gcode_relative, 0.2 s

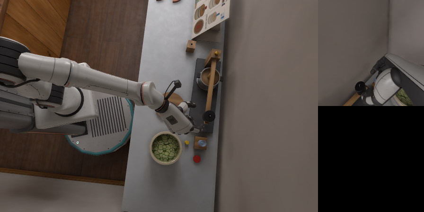R 662 -220 319, 66 9 -74, 15 -99 1, 49, tips 21 18 177, 21 115 178, 9 62 105, -14 57 93, -30 56 85. Base. Camera 465 -282 1209, 4 16 -99, 98 -20 1

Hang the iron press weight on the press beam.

M2
